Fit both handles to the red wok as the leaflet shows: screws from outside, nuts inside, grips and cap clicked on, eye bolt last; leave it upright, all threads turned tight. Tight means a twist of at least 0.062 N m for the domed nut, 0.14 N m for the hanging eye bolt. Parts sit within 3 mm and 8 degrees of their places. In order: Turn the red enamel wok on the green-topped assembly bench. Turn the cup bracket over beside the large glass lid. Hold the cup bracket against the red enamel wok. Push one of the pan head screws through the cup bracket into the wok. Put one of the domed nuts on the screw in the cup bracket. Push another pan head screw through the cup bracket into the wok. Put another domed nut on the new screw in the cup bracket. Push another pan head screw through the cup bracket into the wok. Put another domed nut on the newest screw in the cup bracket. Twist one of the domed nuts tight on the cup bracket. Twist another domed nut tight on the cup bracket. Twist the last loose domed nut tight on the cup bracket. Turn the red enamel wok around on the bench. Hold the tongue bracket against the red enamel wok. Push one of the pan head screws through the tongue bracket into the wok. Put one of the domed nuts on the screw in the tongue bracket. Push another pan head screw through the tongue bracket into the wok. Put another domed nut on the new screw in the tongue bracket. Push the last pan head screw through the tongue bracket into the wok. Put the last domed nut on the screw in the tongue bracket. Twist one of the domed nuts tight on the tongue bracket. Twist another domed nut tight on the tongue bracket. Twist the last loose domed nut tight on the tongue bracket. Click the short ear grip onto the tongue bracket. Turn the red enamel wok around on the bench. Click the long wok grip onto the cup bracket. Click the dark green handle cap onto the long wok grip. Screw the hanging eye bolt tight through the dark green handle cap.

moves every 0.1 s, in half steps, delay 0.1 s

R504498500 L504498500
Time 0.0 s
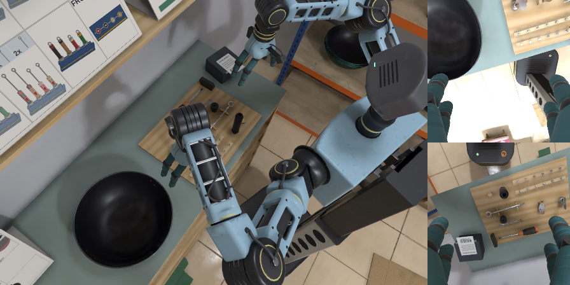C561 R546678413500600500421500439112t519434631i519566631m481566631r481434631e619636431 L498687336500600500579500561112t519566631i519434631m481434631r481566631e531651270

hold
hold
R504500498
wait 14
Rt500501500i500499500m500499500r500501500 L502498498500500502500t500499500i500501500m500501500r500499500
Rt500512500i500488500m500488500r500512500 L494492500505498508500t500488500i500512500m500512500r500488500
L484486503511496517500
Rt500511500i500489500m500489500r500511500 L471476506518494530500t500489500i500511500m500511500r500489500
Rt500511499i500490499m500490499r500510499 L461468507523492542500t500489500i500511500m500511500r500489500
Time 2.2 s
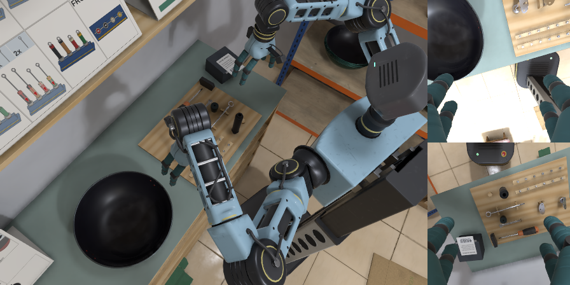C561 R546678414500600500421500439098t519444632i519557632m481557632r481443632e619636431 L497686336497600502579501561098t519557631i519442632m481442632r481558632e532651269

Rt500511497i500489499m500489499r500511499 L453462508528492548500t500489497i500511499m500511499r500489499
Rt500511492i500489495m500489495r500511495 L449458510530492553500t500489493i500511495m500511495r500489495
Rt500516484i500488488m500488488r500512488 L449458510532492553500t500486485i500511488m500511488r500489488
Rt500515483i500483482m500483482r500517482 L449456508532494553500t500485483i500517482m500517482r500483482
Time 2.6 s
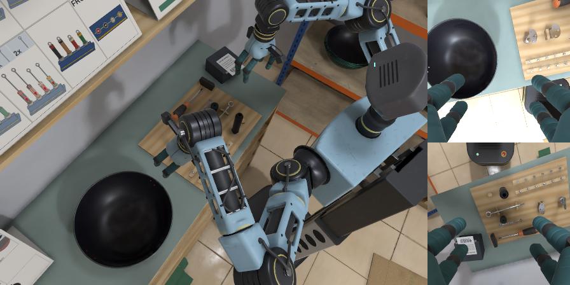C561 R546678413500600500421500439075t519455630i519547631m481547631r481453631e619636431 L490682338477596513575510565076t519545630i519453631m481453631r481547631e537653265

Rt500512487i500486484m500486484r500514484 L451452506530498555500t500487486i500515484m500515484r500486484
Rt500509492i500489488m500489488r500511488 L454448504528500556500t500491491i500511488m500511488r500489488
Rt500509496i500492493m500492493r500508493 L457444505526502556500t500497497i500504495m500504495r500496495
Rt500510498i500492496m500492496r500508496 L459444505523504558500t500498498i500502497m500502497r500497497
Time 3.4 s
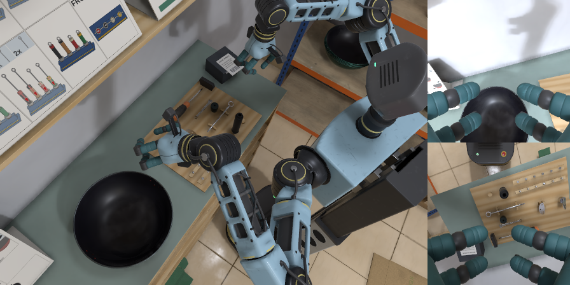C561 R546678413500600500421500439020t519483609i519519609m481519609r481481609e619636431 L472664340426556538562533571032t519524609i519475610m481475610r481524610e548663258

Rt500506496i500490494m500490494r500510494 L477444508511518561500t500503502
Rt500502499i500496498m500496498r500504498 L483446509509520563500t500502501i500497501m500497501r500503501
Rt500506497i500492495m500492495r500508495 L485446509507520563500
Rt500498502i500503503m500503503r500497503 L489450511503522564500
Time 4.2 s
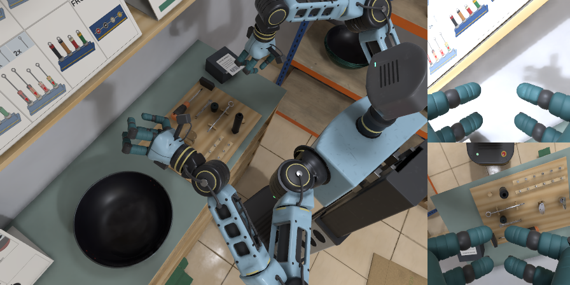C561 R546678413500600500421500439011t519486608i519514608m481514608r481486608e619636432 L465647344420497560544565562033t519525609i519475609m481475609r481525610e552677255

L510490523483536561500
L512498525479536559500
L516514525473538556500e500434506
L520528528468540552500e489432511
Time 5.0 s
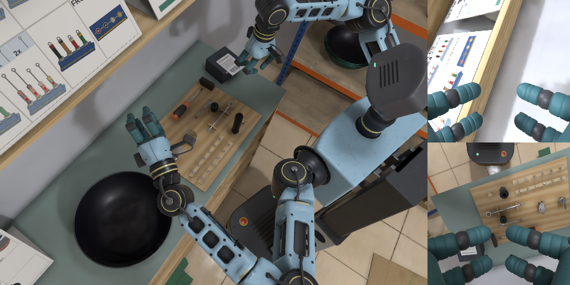C561 R546678413500600500421500439013t519485609i519515609m481515609r481485609e619636431 L469650353461480590511596526033t519525609i519475610m481475610r481525610e551664257

L515572517453536534500
L513578515451536532500
L511582513449536532500
L509584511449536530500
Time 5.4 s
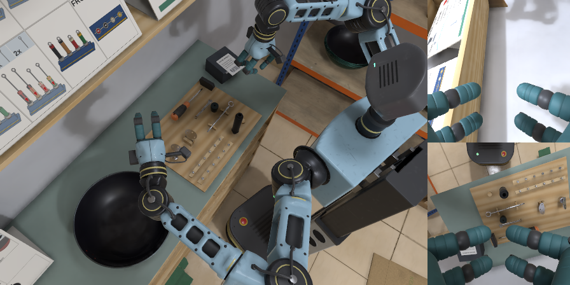C561 R546678413500600500421500439013t519485609i519515609m481515609r481485609e619636431 L472661357484498599494600501033t519525609i519475610m481475610r481525610e545657260

L505586506448534526500
L504586500448530524500
L500588496446526520500
L497588490444524520500
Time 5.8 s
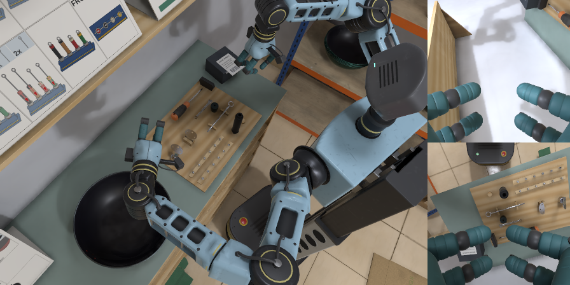C561 R546678413500600500421500439013t519485609i519515609m481515609r481485609e619636431 L473674358500521598478595479033t519525609i519475610m481475610r481525610e538652265

L495590488442522517500
L493588487442522517500
L491588485443522515500
L489586483443520513500
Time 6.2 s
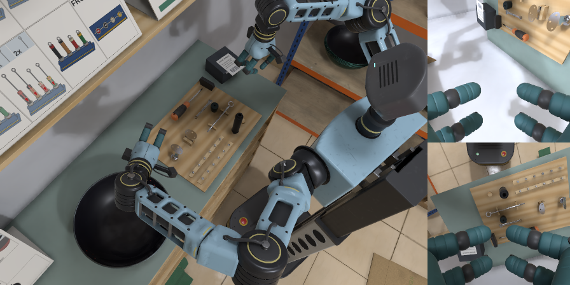C561 R546678413500600500421500439013t519485609i519515609m481515609r481485609e619636431 L472691356510553584463580453033t519525609i519475610m481475610r481525610e532647272

L488580477441516511500
L486576473441512509500
L482570468439510509500
L483570466439508509500
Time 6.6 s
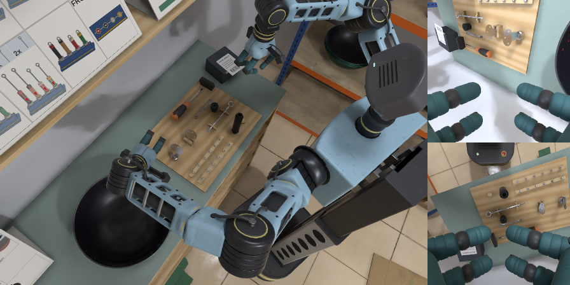C561 R546678413500600500421500439013t519485609i519515609m481515609r481485609e619636431 L470704353513575565453563437033t519525609i519475610m481475610r481525610e526642280

L481570466439508509500
L482568468441508509500
L486558473449508508500
L490546479461506507500
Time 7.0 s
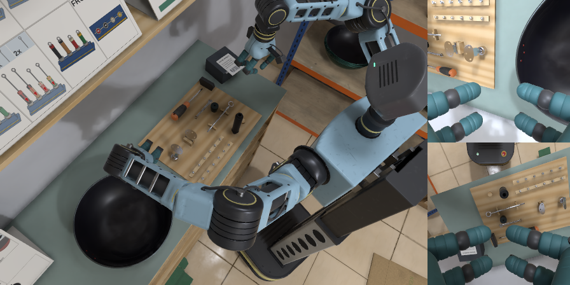C561 R546678413500600500421500439013t519485609i519515609m481515609r481485609e619636431 L467716347513592536448537423033t519525609i519475610m481475610r481525610e520637291

L495528486475504506500
hold
hold
hold
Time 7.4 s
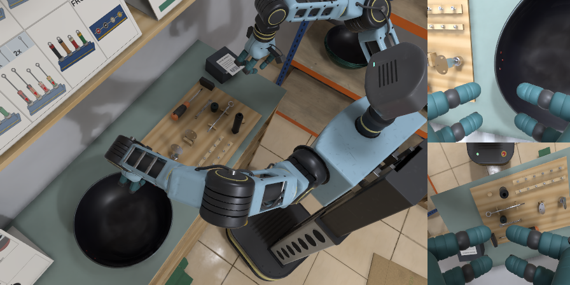C561 R546678414500600500421500439013t519485609i519515609m481515609r481485609e619636431 L464724343510598515444518419033t519525609i519475610m481475610r481525610e517635298

hold
hold
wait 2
R506498500 L506496498
hold
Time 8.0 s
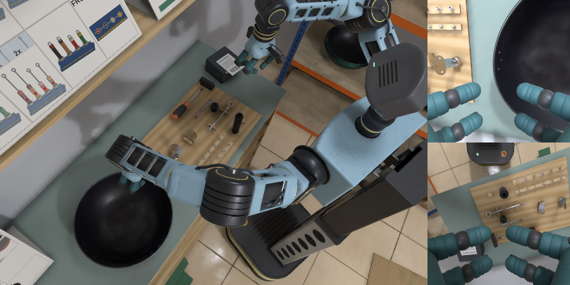C561 R546678414500600500421500439013t519485609i519515609m481515609r481485609e619636431 L464724343510599514444517419033t519525609i519475610m481475610r481525610e518635298

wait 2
L504498500
R504500498
hold
B499502500
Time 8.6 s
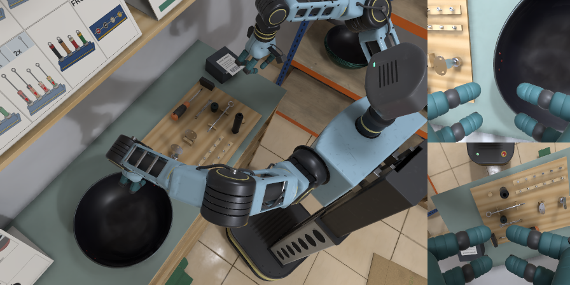C561 R546678414500600500421500439013t519485609i519515609m481515609r481485609e620636432 L465723343510598514444517419033t519525609i519475610m481475610r481525610e518635298

B497509500
B493519499
B490529498
B486537498
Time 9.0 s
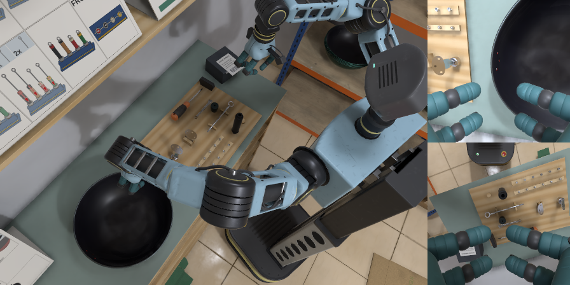C561 R545678412500600500421500439013t519485609i519515609m481515609r481485609e618636428 L463723341509599514444517419033t519525609i519475610m481475610r481525610e516635295

B483545498
B481551498
B480556498
B479558497
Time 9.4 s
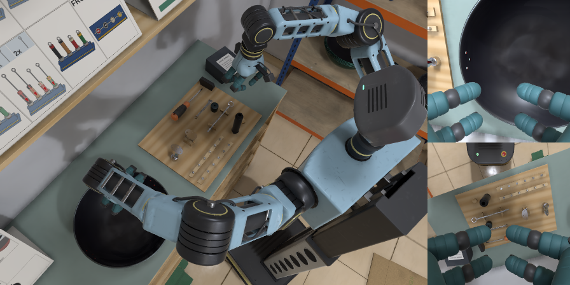C561 R535678395500600500420500440013t519485609i519515609m481515609r481485609e608636412 L453723325510599514443517419033t519525609i519475610m481475610r481525610e505635279

B479558497
B480557497
B481554498
B482549498
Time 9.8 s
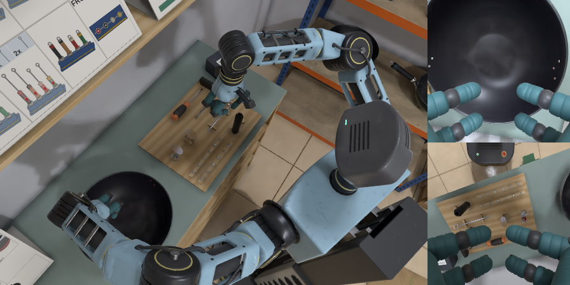C561 R521678374500600500420500440013t519485609i519515609m481515609r481485609e595636391 L438724305510598514443517420033t519525609i519475610m481475610r481525610e491635259

B485541498
B488533498
B491524499
B494515500
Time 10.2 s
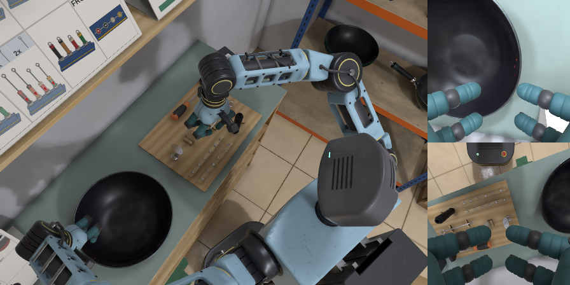C561 R512678360500600500419500441013t519485609i519515609m481515609r481485609e585636376 L429724291510598514442518420033t519525609i519475610m481475610r481525610e480635244

hold
hold
hold
hold
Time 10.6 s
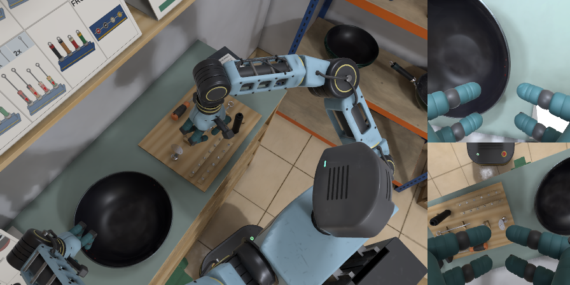C561 R509678355500600500419500441013t519485609i519515609m481515609r481485609e583636373 L426723287510598514442517420033t519525609i519475610m481475610r481525610e478635241

hold
hold
hold
hold
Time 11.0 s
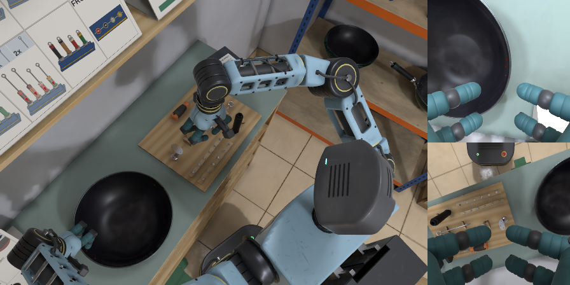C561 R509678356500600500419500441013t519485609i519515609m481515609r481485609e583636372 L426723287510598514442517420033t519525609i519475610m481475610r481525610e478635241

R506498502
hold
hold
hold
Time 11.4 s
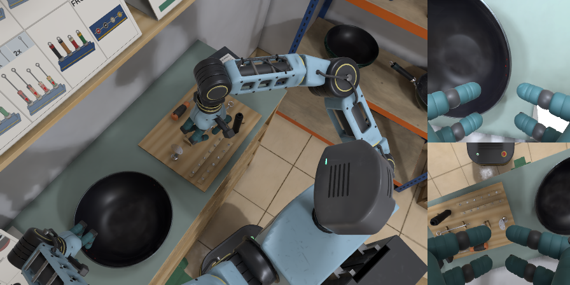C561 R509678356500600500419500441013t519485609i519515609m481515609r481485609e583636372 L426723287510599514442517420033t519525609i519475610m481475610r481525610e478635241

hold
L502496494
L501494484500496500500e501506486
L496492470502492502500e506510472
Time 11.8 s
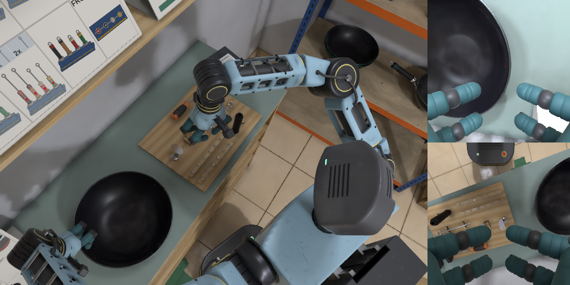C561 R509678356500600500419500441013t519485609i519515609m481515609r481485609e583636372 L426723287510598514442517420033t519525609i519475610m481475610r481525610e478635241

L496492455504488502500e510516457
L495492441504486500500e513522445
L498496432504484498500e515532435
L502506428504484496500e516544429
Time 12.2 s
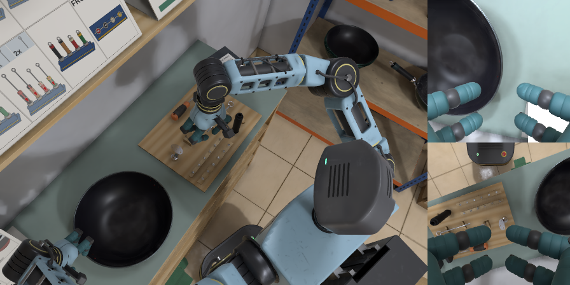C561 R509678356500600500419500441013t519485609i519515609m481515609r481485609e583636372 L425722281509598516446518418033t519525609i519475610m481475610r481525610e480637234

L506516430506484495500e516558425
L513528437507484493500e514570425
L518540449507486491500e510582429
L523550466505490488500e503592438
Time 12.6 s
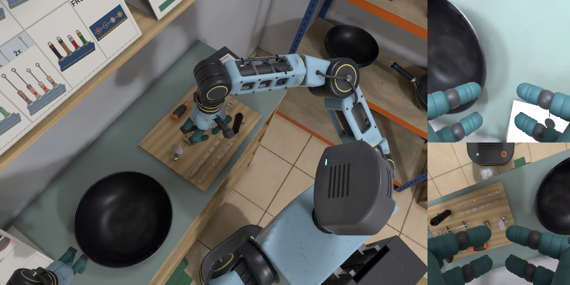C561 R509678356500600500419500441013t519485609i519515609m481515609r481485609e583636372 L425724271509597520454522414033t519525609i519475610m481475610r481525610e483644222

L525558486505496488500e496596452
L526560506503500490500e489602465
L522556526503506492500e482600480
L519548544500510494500e476596494
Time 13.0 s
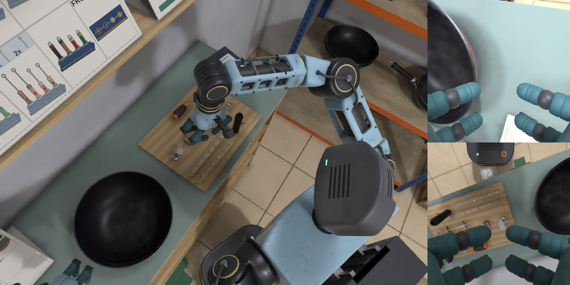C561 R509677355500600500419500441013t519485609i519515609m481515609r481485609e583636372 L429733265514596525460529413033t519525609i519475610m481475610r481525610e484659213

L514538555498514498500e469584510
L509528561496516502500e466576517
L505516563494516505500e466560525
Re496504498 L499504562493516509500e465548531
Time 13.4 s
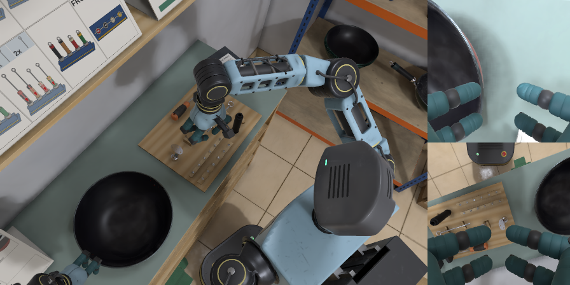C561 R509678356500600500419500441013t519485609i519515609m481515609r481485609e583636372 L431740273518595524455530416033t519525609i519475610m481475610r481525610e480673213

Re496504500 L495496558491514511500e467536533
L492488550493512513500e473524532
L491486541493510513500e475514530
L491484531493508511500e482510525
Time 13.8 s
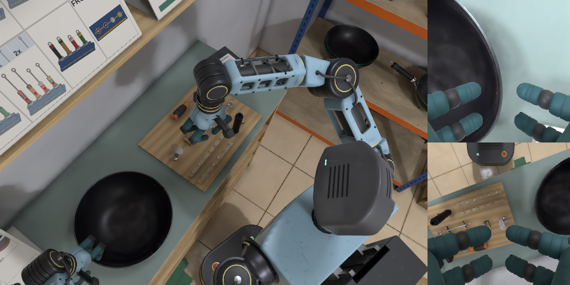C561 R509678356500600500419500441013t519485609i519515609m481515609r481485609e583636372 L430741282515597518447523418033t519525609i519475610m481475610r481525610e475680218

L494486522e486508519
L497490514498502506500
hold
hold
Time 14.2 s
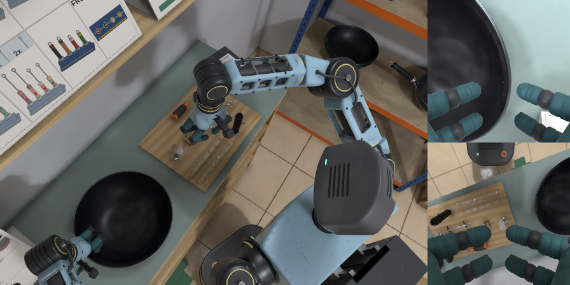C561 R509678356500600500419500441013t519485609i519515609m481515609r481485609e583636372 L428739286511598514443518420033t519525609i519475610m481475610r481525610e472682221

hold
L502514500t500498500i500502500m500502500r500498500
L502534498t500498499i500503498m500504498r500497498
L502554498t500499500i500501500m500501500r500499500
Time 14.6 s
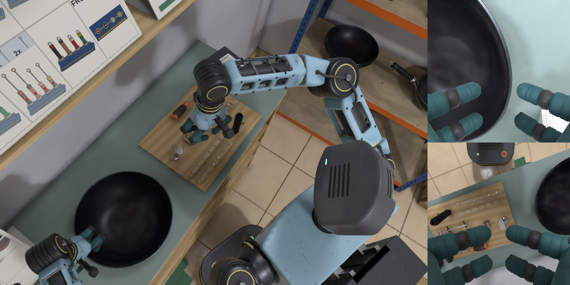C561 R509678356500600500419500441013t519485609i519515609m481515609r481485609e583636372 L428739287510598514443518420033t519524609i519475610m481475610r481525610e472682221

L502562498
L502558500
L504548498
L504534498
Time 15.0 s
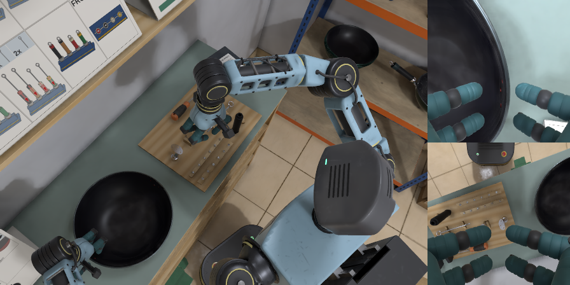C561 R509678356500600500419500441013t519485609i519515609m481515609r481485609e583636372 L428749287511598514443518420030t519523609i519477609m481477609r481523609e471682222

L504524498
hold
L502506500
hold
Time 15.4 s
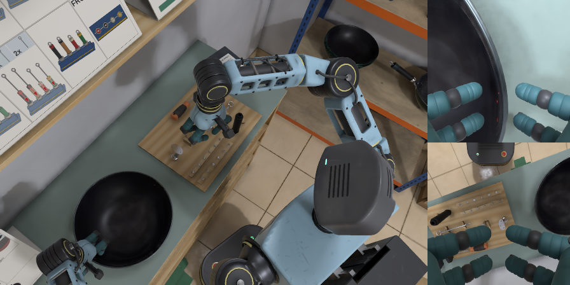C561 R509678356500600500419500441013t519485609i519515609m481515609r481485609e583636373 L428753287510598514443518420031t519523609i519476609m481477609r481523609e471682222

hold
hold
Lt500495500i500505500m500505500r500495500
hold
Lt500495500i500505500m500505500r500495500
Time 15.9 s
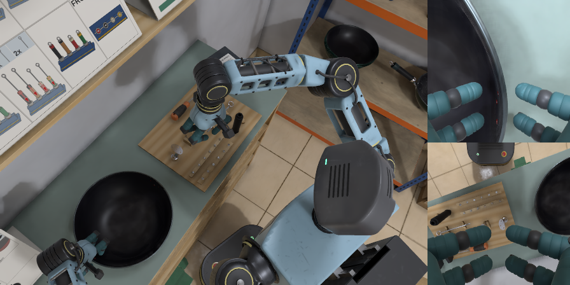C561 R509678356500600500419500441013t519485609i519515609m481515609r481485609e583636372 L428754287510598514443518420029t519522609i519477609m481477609r481523609e471682222

Lt500495500i500505500m500505500r500495500
Lt500495500i500505500m500505500r500495500
Lt500495500i500505500m500505500r500495500
Lt500495500i500505500m500505500r500495500
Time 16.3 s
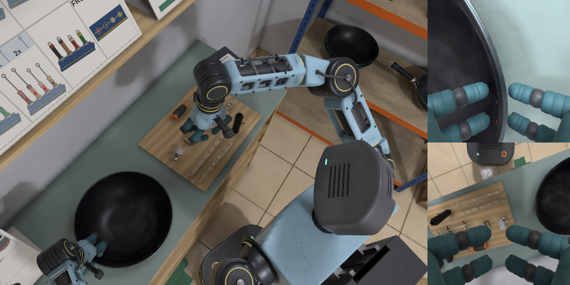C561 R509678356500600500419500441013t519485609i519515609m481515609r481485609e583636372 L428754287510598514443518420016t519516609i519483609m481484609r481517609e471682222

Lt500495500i500505500m500505500r500495500
Lt500495500i500505500m500505500r500495500
Lt500495500i500505500m500505500r500495500
Lt500495500i500505500m500505500r500495500
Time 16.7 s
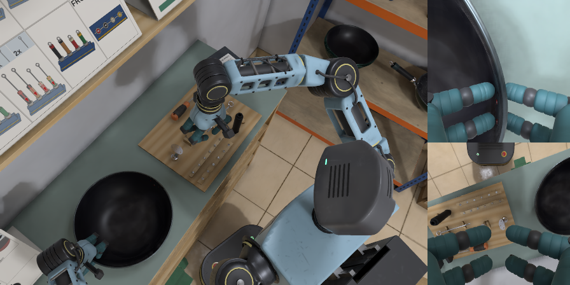C561 R509678356500600500419500441013t519485609i519515609m481515609r481485609e583636372 L428754287510598514443518420006t519510609i519488609m481489609r481512609e471682222

Lt500501500i500505500m500505500r500495500
Lt500498497i500503497m500503497r500497497
Lt500494494i500508492m500508492r500492492
Lt500490491i500513487m500513487r500487487
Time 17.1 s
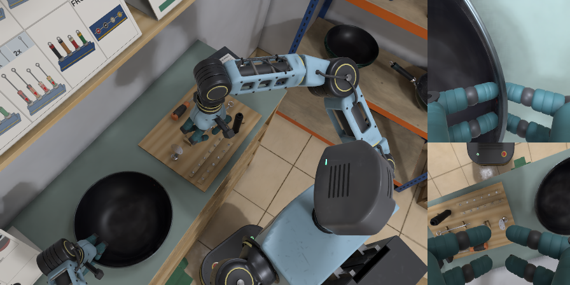C561 R509678356500600500419500441013t519485609i519515609m481515609r481485609e583636373 L428754287510598514443518420000t519508610i519492610m481493610r481508610e471682222

Lm500513488r500487488
Lt500491493
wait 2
L502496502498508502500i500512490
L502496506498516502500
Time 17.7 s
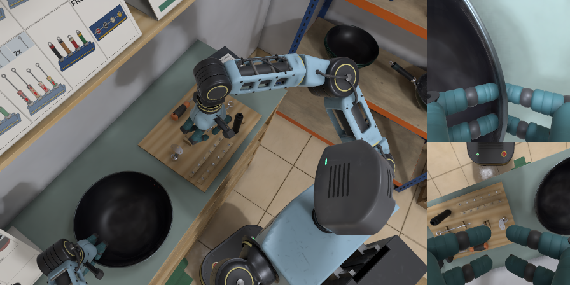C561 R509678356500600500419500441013t519485609i519515609m481515609r481485609e583636372 L428754287510598515443518420000t519507608i519493608m481493608r481507608e471682222

L503496512500528502500
L505498518500538500500
L508498529500550502500
L511498535500560502500t500492494i500514488m500511490
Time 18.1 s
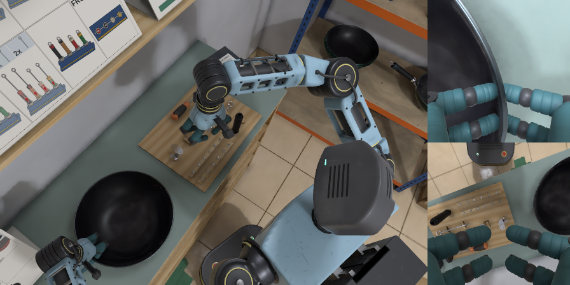C561 R509678355500600500419500441013t519485609i519515609m481515609r481485609e583636373 L428754289512598513434518427000t519506608i519492608m481495608r481507608e470681224

L518498546500568502500
L522498550500570502500
L528498552500568502500
L530496553500562504500
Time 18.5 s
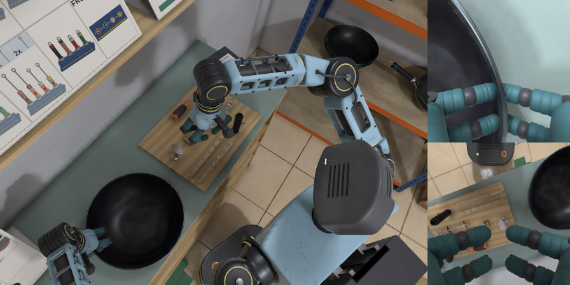C561 R509678356500600500419500441013t519485609i519515609m481515609r481485609e583636373 L430754295516598509414519453000t519506608i519492608m481495607r481508609e465680231

L532496549500554504500
L531496543500546502500
L527498534500536502500t500493494m500510491r500486487
L524498526500528502500
